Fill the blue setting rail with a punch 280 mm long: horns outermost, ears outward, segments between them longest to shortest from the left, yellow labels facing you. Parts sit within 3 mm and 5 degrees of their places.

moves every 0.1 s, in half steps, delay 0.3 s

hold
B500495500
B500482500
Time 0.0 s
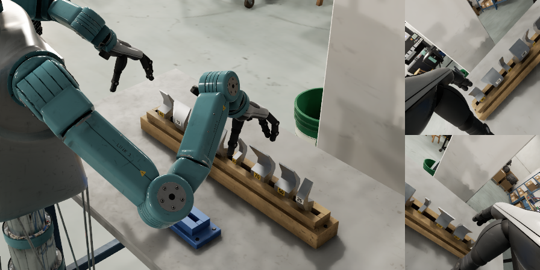C534 R528713555500600500582500558096t515488623i521606624m504606625e482694480 L450714631500600500418500442096t515512623i521394624m504394625e382673672

B500470500
B500468499
B500478499
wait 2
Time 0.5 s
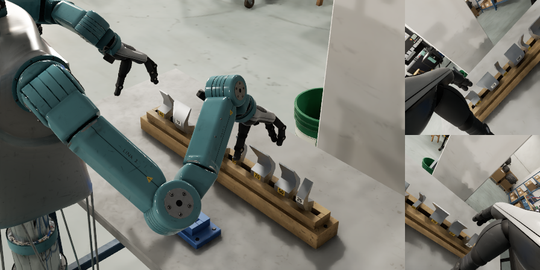C534 R533713548500600500582500558096t515488623i521606624m504606625e486694474 L455714624500600500418500442096t515512623i521394624m504394625e386673667

hold
hold
hold
hold
hold
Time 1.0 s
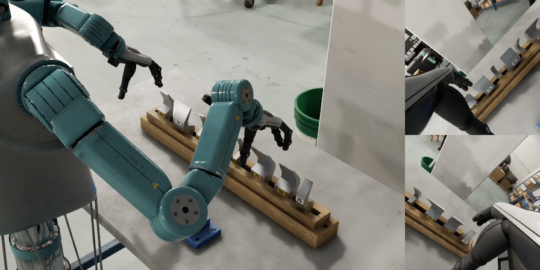C534 R535713545500600500582500558096t515488623i521606624m504606625e489694470 L457714621500600500418500442096t515512623i521394624m504394625e389673662

hold
hold
R502508521500498500500t500502501i500498501m500498500 L500500522500498500500t500498501i500502501m500502500
R505516548500496500500t500507501i500493501m500492500 L499500550500496500500t500493501i500507501m500508500
R508526575500494500500t500511501i500489501m500488500 L501500580500494500500t500489501i500511501m500512500
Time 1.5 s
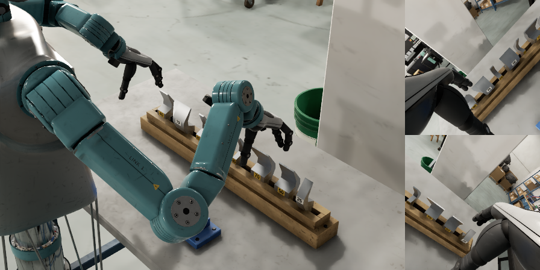C534 R535713545500600500582500558096t515488623i521606624m504606625e489694470 L457714621500600500418500443096t515512623i521394624m504394625e389673662

R509534589500492500500t500512500i500487500m500488500 L501500595500492500500t500488500i500513500m500512500
R508540596500490500500t500512500i500489500m500488500 L502500603500490500500t500488500i500511500m500512500
R508540596502490499500t500512500i500489500m500488500 L500500604500490500500t500488500i500511500m500512500
R508538586501492497500t500507500i500490500m500488500 L500500593500490500500t500493500i500510500m500512500
R508536570501494497500t500506500i500496500m500495500 L500500578t500489500i500506500m500502500e471482508
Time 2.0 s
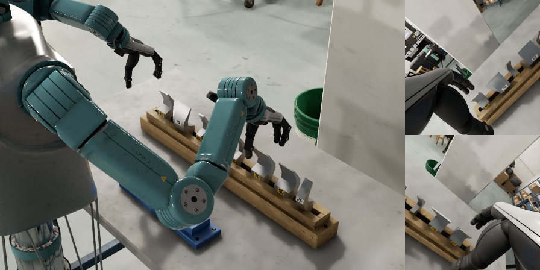C534 R537719561499600499579501562076t515501624i521591625m504593625e491697482 L458714638500600500421500438076t516499624i521409625m504407625e380671666

R505530552t500504500i500496500m500496500 L501500560501496497500t500499500i500501500m500501500
R504524535t500499500i500499500m500499500 L502500545t500498500i500502500m500501500
R501512519t500508499i500493499m500496499 L501500523t501485498i500512499m500508499
Rt500502500i500499500m500499500 Lt500499500i500502500m500502500
R500502500t500507500i500496500m500497500 Lt499502500m500501500
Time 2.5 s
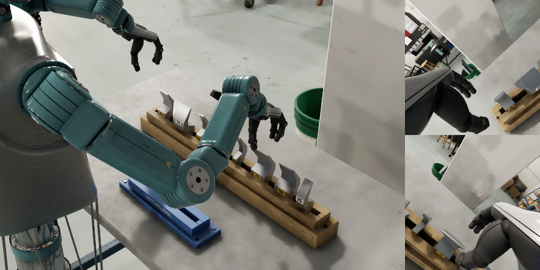C534 R539728580500600500575500566053t515512624i521581626m504581625e492699500 L458714659500600500425500434054t515487624i521419626m504417625e370666668

Rt500499500i500502500m500501500
Rt500499500i500502500m500501500
hold
R500510500t500505500i500495500m500495500
R499528498t500505500i500495500m500495500
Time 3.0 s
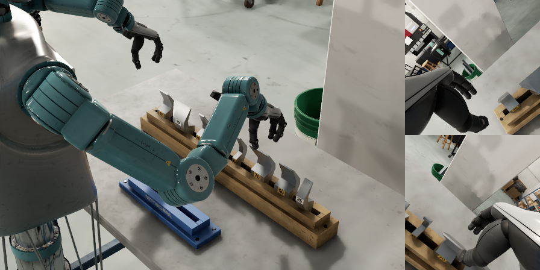C534 R539730582500600500575500566046t515516624i521578625m504578625e491700502 L458714661500600500425500433049t515485624i521421625m504421625e369666668

R500542500i500495500m500495500
R502548504t500504500i500495500m500495500
R505550507i500495500m500495500
R509548507500498500500t500503500i500495500m500495500
R510542509t500503500i500495500m500495500
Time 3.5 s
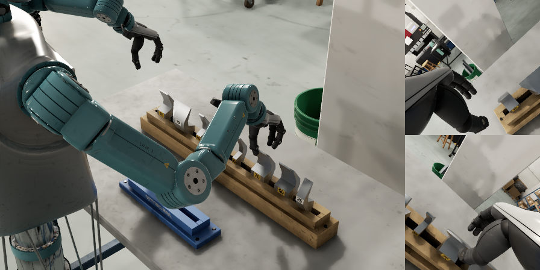C534 R539736582500600500575500566039t515520624i521573625m504574625e490701501 L458714661500600500425500433050t515486624i521421625m504421625e370666668

R508534508500500500500t500504500i500495500m500495500
R504522505i500495500m500495500
R501510502t500504500i500495500m500495500
Rt500504500i500495500m500495500
Rt499504500i500495500m500495500
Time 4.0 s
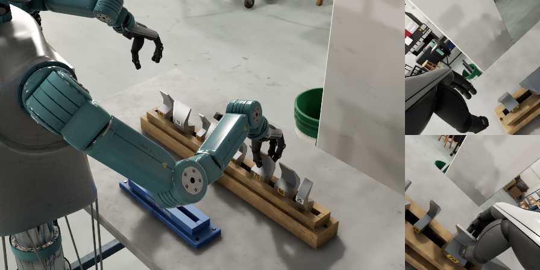C534 R541747584500600500575500566025t516525624i521565625m504565625e488703504 L458714661500600500425500433050t515486624i521421625m504421625e370666668

Rt499504500i500500499m500501500
Rt500504500i500501499
Rt500504500
Rt500504500i500501500
Rt500504500i500501500
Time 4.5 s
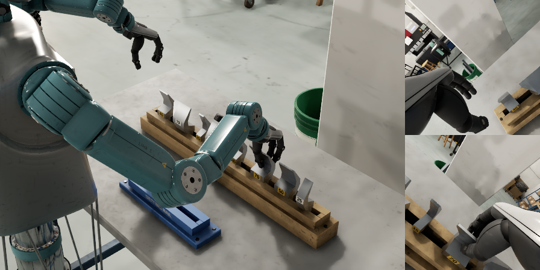C534 R541748584500600500575500566016t515530624i521562625m504562626e487703504 L458714661500600500425500434050t515486624i521421625m504421625e370666668

Rt500503499i500499500m500498499
Rt501511496i500493498m500495498
Rt502518493i499488496m500493497
Rt502519493i499488496m500493498
Rm500493497
hold
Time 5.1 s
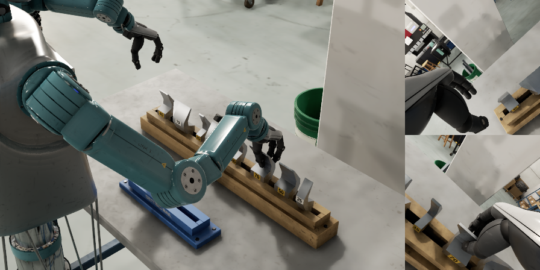C534 R541748584500600500575500566012t515535624i521562625m504562625e487703504 L458714661500600500425500433050t515486624i521421625m504421625e370666668

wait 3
R503498501
hold
hold
R500498500
hold
R500496500
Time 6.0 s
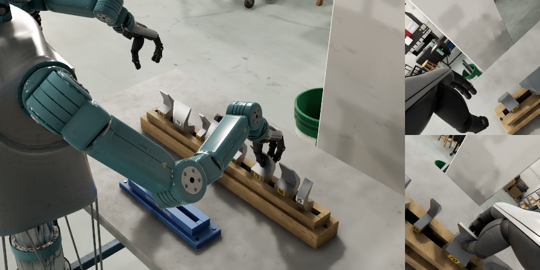C534 R541748584500600500575500566011t515535624i521561625m504562625e487703504 L458714661500600500425500433050t515486624i521421625m504421625e370666668

R500484500
R500468500
R500450500
R493440499
R469440487
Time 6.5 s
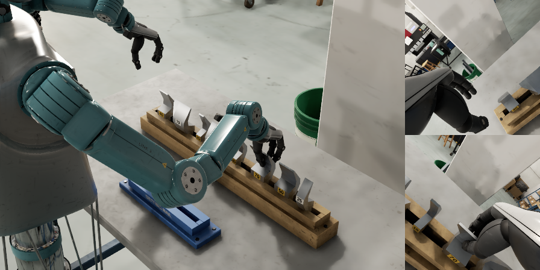C534 R541747584500600500575500566011t515536624i521562625m504562625e487703504 L458714661500600500425500433050t515486624i521421625m504421625e370666668

R438446472
R408466461
R388482460500500500500
R375496477e461530460
R371500498500500500500e460530487 L498500501
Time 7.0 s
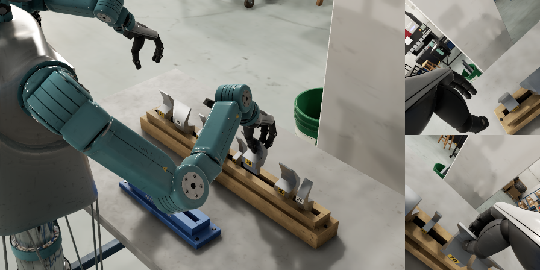C534 R533733580501600500575499566010t515536624i521562625m504562625e488703499 L458714661500600500425500434050t515486624i521421625m504421625e370666668

R370504520t501518493i500488496m501494498e457532512
R372506530e454534530
R374508536500500500500e450532541
R376510535e446530542
R386514533e447526540
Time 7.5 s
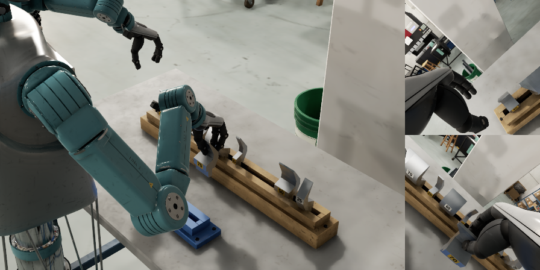C534 R500733578502600501575498566011t515536624i521562625m504562625e478711492 L458714661500600500425500433050t515486624i521421625m504421625e369666668

R401518527e450522532
R423528519e459518515
R444534511e467514503
R465534504501498502500e478510494
R481528501e487506490
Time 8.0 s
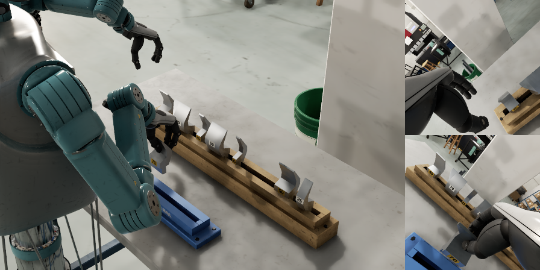C534 R471738587502600502575497566010t515536624i521562625m505562625e464718502 L458714661500600500425500433050t515486624i521421625m504421625e369666668

R494514500500500500500e495502493
R497502499e499500498
Re503500501
hold
hold
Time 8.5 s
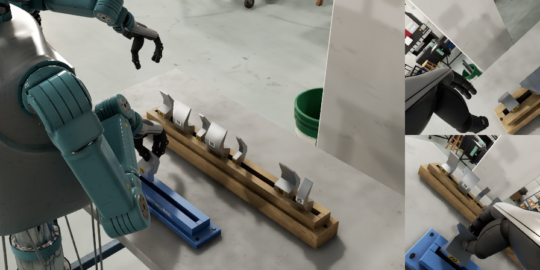C534 R464746588502600502575497567010t515536624i521562625m505562625e459720502 L458714661500600500425500434050t515486624i521421625m504421625e369666668

R500498500498500501500
R500504500496500502500
R500506500497500503500
R500506500
R500506500498500501500
R498506501
